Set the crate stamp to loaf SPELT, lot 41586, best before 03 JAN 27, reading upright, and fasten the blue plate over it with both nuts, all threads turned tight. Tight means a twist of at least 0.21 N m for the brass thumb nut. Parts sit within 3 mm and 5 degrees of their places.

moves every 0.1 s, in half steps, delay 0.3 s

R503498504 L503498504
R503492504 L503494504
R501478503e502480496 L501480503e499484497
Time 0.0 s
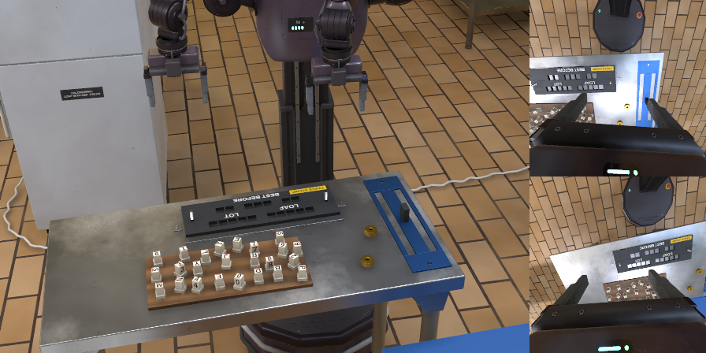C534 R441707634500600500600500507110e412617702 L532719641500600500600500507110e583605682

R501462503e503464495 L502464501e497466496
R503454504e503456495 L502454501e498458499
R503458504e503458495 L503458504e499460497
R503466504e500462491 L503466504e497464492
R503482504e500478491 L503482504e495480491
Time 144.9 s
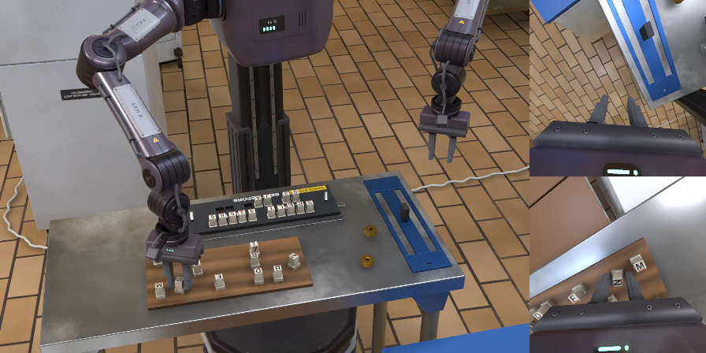C534 R442776555500600500403500523028e407666608 L596755640500600500407500537034e624653701

hold
hold
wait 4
R501486503
R500470504
R500450504
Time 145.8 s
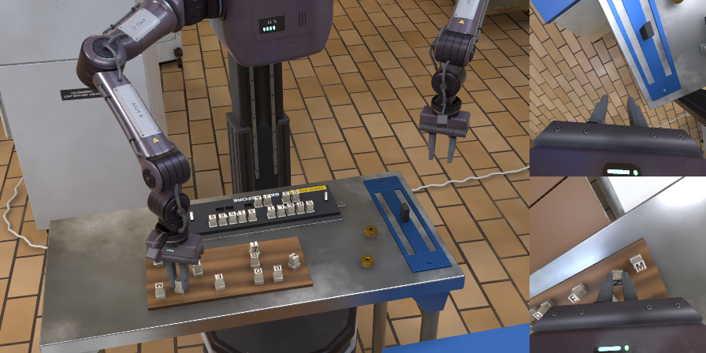C534 R442776555500600500403500523015e407666607 L596755640500600500407500537034e624653701

R500436509500504500500
R509444524500510500500
R519464544500518500500
R532484573500530500500e481492513
R543496596501540498500
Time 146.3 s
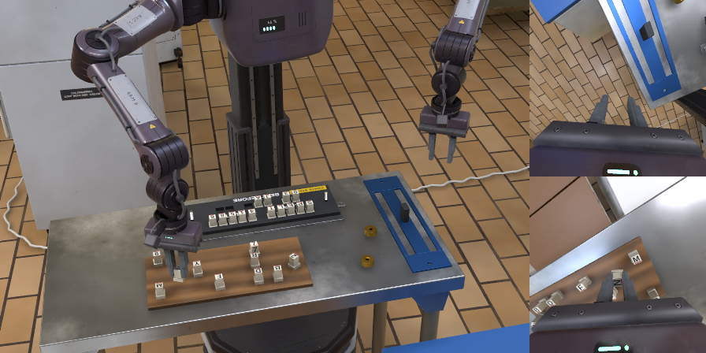C534 R442766556500600500403500524015e403662609 L596755640500600500407500537034e624653701

R550500610501546498500
R552500615502552501500
R553500618502552501500
R555498619501552498500
R553498618501552498500e519510487
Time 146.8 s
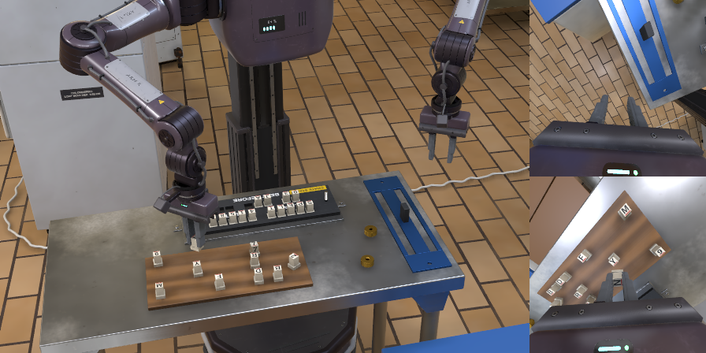C534 R452762576500600499415501553015e396661615 L596755640500600500407500537034e624653701

R553500618500552500500e534512474
R551500612502550501500
R546500604503546499500
R536502583500538500500
R525508560500528500500
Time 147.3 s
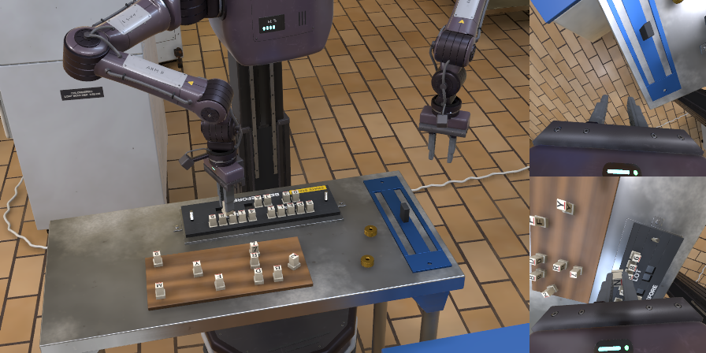C534 R467762608500600499450501587015e399665612 L596755640500600500407500537034e624653701

R515524538500516500500
R507538519501508498500
R501542507
R497536501500502500500
R497524501
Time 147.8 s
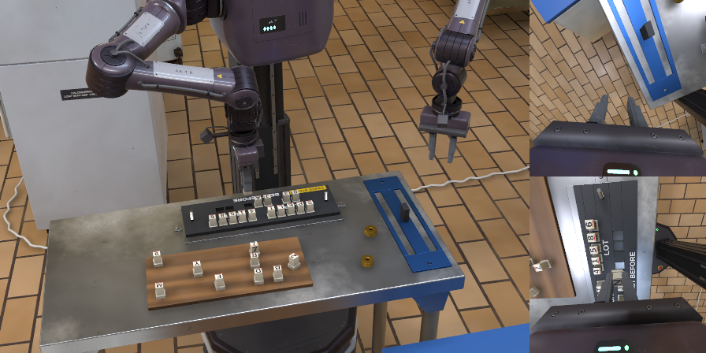C534 R477764628500600499479501598015e411672606 L596756641500600500407500537034e624653701

R499510502
R499502502
hold
R497500501
hold
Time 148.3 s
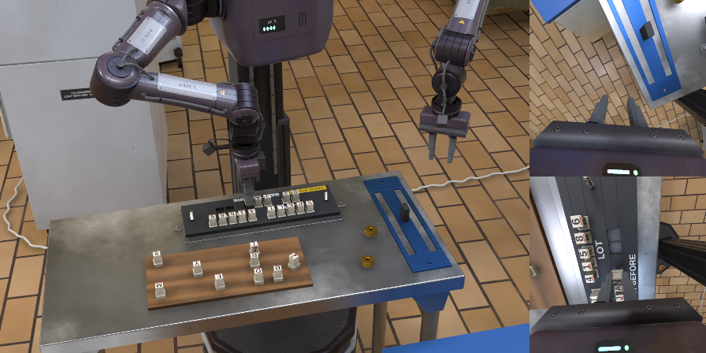C534 R477773629500600500481500598015e413676606 L596755640500600500407500537034e624653701

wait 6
R497500501
hold
hold
hold
R497500501
R497502501
R496506503
R496508503
R497510501
